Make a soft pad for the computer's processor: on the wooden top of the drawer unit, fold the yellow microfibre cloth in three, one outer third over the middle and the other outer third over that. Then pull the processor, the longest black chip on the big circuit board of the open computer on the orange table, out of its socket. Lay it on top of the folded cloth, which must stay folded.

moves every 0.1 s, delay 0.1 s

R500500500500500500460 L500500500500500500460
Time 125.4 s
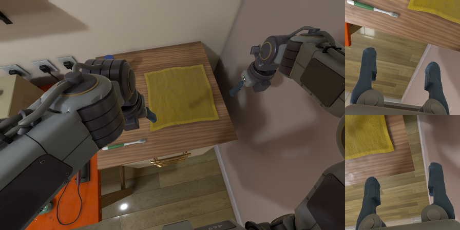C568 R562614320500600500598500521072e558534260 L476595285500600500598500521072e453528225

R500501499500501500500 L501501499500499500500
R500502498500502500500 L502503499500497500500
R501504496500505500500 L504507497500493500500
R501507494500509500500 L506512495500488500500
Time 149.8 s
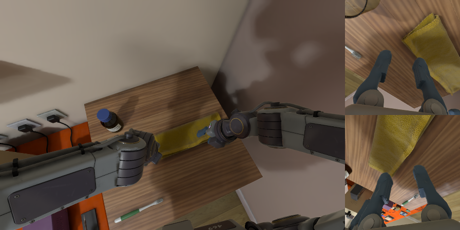C568 R526629283463593504586536463032e573530251 L481629268500600501560499580032e442537239

R475496495504480508500 L488496504500525500500
R475495495504480508500 L488496504500525500500
R475495495504481508500 L488496504499524500500
R475495495504481508500 L489497504499524501500
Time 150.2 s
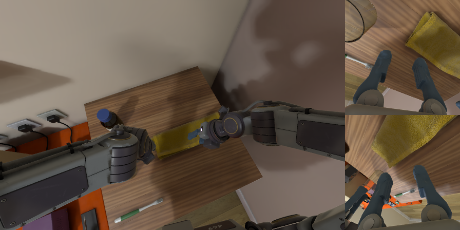C568 R519628281456590500588543481032e572531253 L477628270500600501578499562032e441536237

R476495495504481508500 L489496505499524501500
R477496495504481508500 L489496504500524500500
R479496496504483507500 L490496504500522500500
R482497496503486506500 L492497503500518500500
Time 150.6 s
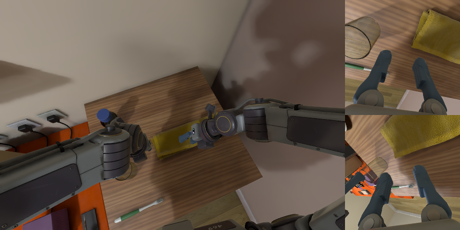C568 R510626279448585493585552505032e570534257 L473627271500600500593500536032e440535235

R486497497502489505500 L494498503500513500500
R491498498501493503500 L496499502500508500500
hold
L499500500500502500500
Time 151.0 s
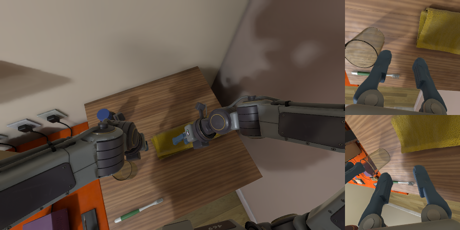C568 R506626279445583489581556516032e569535259 L471626272500600500597500522032e439534234

hold
hold
hold
B500501500
B499503500
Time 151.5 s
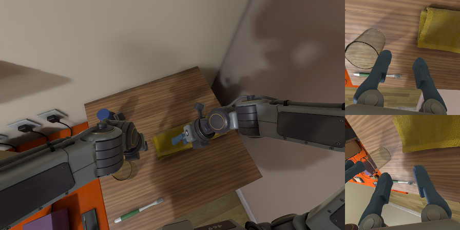C568 R506625279445583488581556517032e569535259 L471626272500600500598500521032e439534234

B498507501
B497511501
B497516501
B496520501
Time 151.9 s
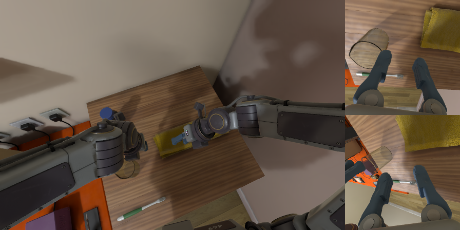C568 R506625279445583488581556517032e569535259 L471626272500600500598500521032e439534234

B495523502
B494526503
B493530503
B492535503
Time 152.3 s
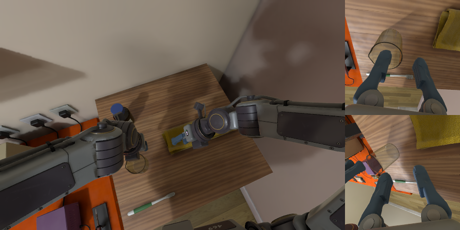C568 R506625279445583488581556517032e569535259 L471626272500600500598500521032e439534234

B491538503
B490541504
B490544504
B489548504
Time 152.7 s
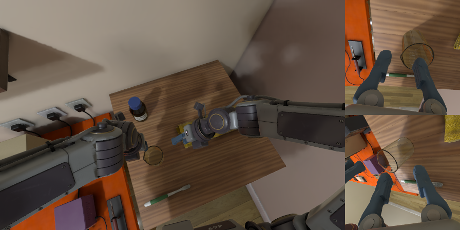C568 R506625279445583488581556517032e571535260 L471626272500600500598500521032e442534235

B489551504
B488554505
B487556505
B486559505
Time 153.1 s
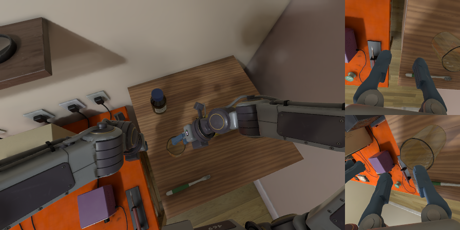C568 R506625279445583488581556517032e572535260 L471626272500600500598500521032e442534235

B486561505
B486564505
B485566506
B484568506
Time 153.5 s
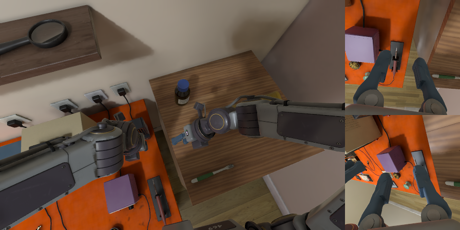C568 R506625279445583488581556517032e569535259 L471626272500600500598500521032e439534234

B484569506
B484571506
B483572506
B483573507
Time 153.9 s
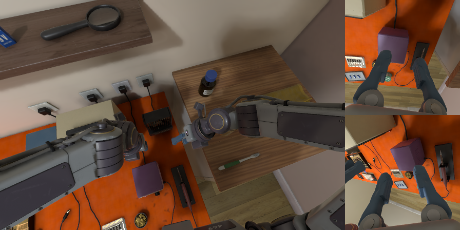C568 R506625279445583488581556517032e569535259 L471626272500600500598500521032e439534234

B483574507
B483575506
B483575506
B482575507
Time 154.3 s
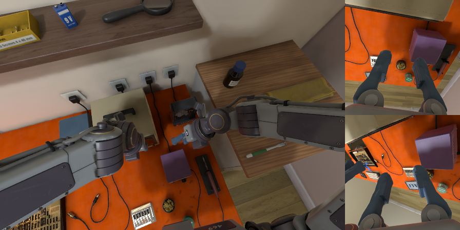C568 R506625278445583488581556517032e569535259 L471626272500600500598500521032e439534234

B482575507
B483575506
B483575506
B483575507
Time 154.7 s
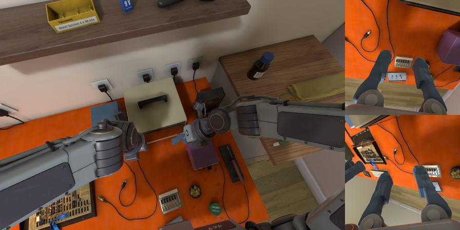C568 R506625278445583488581556517032e573535261 L471626272500600500598500521032e443534236

B483574507
B483572506
B484571506
B484570506
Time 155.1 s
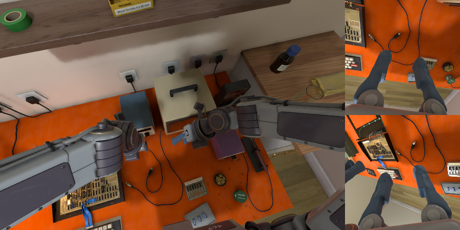C568 R506625279445583488581556517032e573535260 L471626272500600500598500521032e443534236

B484568506
B485566506
B485564506
B486562505
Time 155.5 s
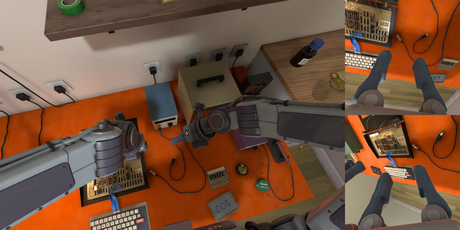C568 R506625279445583488581556517032e569535259 L471626272500600500598500521032e439534234

B486559505
B487557505
B488554505
B488552504
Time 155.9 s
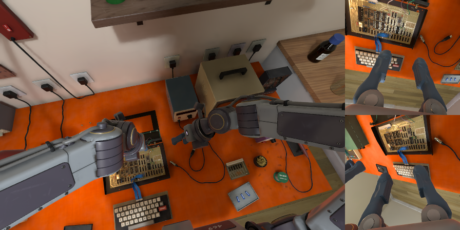C568 R506625278445583488581556517032e569535259 L471626272500600500598500521032e439534234

B489548504
B490545504
B491542504
B491539503
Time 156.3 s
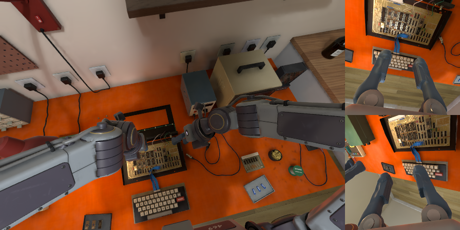C568 R506625279445583488581556517032e569535259 L471626272500600500598500521032e439534234

B492535503
B493531503
B494528503
B494524502
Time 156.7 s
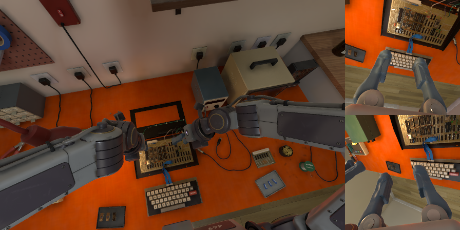C568 R506625279445583488581556517032e569535259 L471626272500600500598500521032e439534234

B495520501
B496516501
B497512501
B498508501
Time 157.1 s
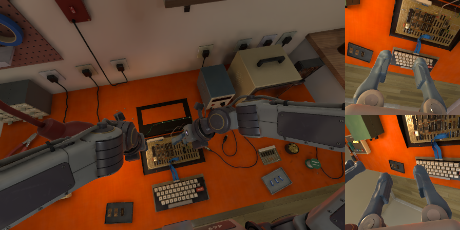C568 R506625278445583488581556517032e569535259 L471626272500600500598500521032e439534234

hold
hold
hold
hold
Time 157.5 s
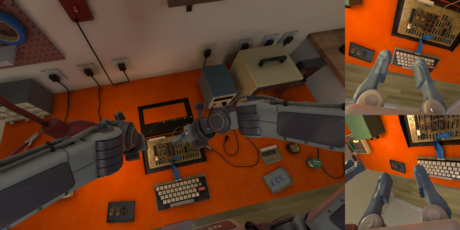C568 R506625279445583488581556517032e569535259 L471626272500600500598500521032e439534234

hold
R499505501500500500468 L500505501500500500468
R498511502 L501511503
R495522503 L501522507
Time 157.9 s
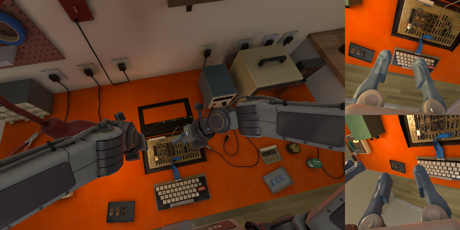C568 R505627279445583488581556517031e569535260 L471628272500600500598500521031e440535235

R493532505 L502533511
R491544507 L502545514
R489552509 L503554517
R488558510 L503560518
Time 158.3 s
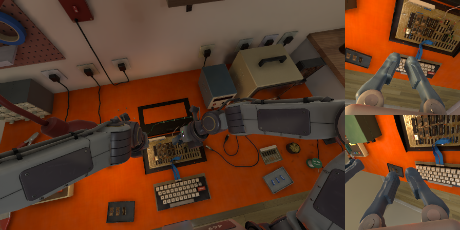C568 R503639281445583488581556517000e563543269 L472640276500600500598500521000e443542244

R488561510 L504562518
R488562510 L504563519
R488562509 L504563519
R488561509 L503562519
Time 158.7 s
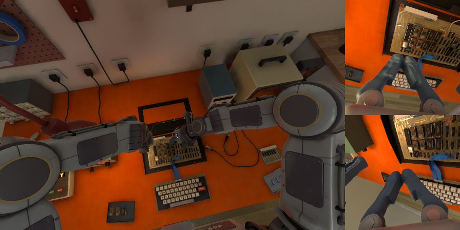C568 R499657284445583487581556517000e557555277 L473658282500600499598500521000e447553253

R489560509 L503561517
R491556507 L502557515
R493551506 L502553512
R495543504 L501544509
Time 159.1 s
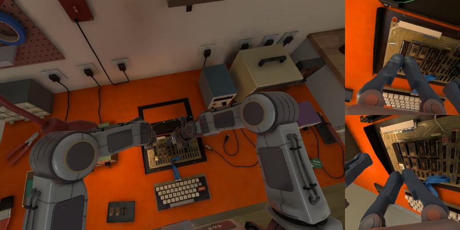C568 R495676286445583487581556517000e551573283 L474678287500600499598500521000e451570260

R497535502 L501535506
R499524501 L501524503
R500516501 L500516502
L500509501
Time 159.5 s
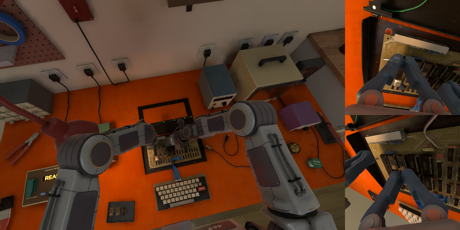C568 R494687287445583488581556517000e548586285 L474689289500600500598500521000e454583262

hold
R500501500
hold
hold
R500505500 L500503500
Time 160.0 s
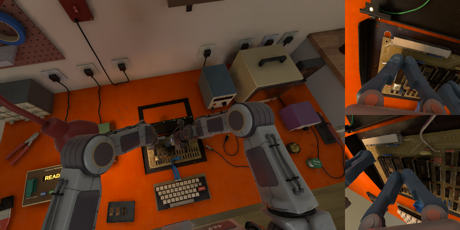C568 R494688287445583488581556517000e548587284 L474690289500600500598500521000e454584262

R501509501 L500507501
R501512501 L500510501
R500512501 L500511501
R500510500 L500509501
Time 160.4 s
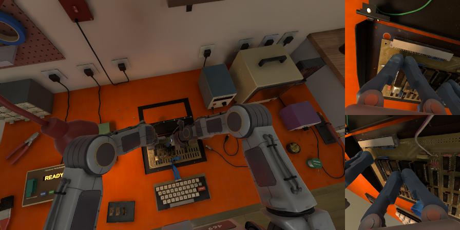C568 R494691287445583488581556517000e548589284 L474693290500600500598500521000e455586262

R500508501 L500509500
R500506500 L500507500
R501507500 L500506500
L500505500
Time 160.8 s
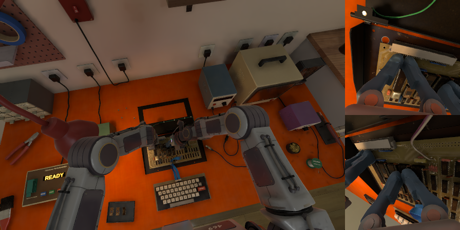C568 R494693287445582488581557517000e547591284 L474695290500600500598500521000e455589262

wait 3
L500503500500502500500
L501503500500505500500
L501503500500510500500
L501503500500513500500
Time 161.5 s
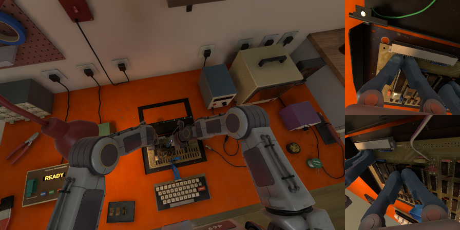C568 R494693287444582488580557517000e548592284 L474695290500600500598500518000e456589262

L501503500500515500500
L501503501500516500500
L501503501500517500500
L501503500500518500500
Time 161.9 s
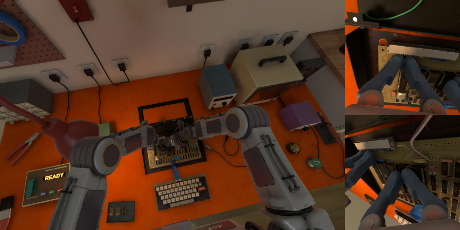C568 R494693288444582488580557517000e548592284 L474695290500600500600500504000e457588262

L502503498499518499500
L502503497497516499500
L501503496495514499500
L501503495493512498500
